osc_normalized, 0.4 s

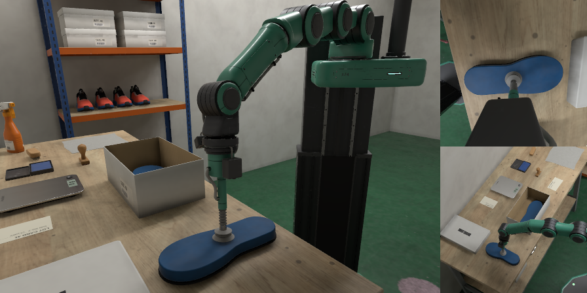R 610 -316 29, 15 3 -99, 70 -71 9, 0. Camera 1112 -212 370, -94 -20 -28, -20 98 -3

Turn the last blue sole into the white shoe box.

[-0.026, 0.018, -0.014, -0.003, -0.006, 0.000, 1.00]
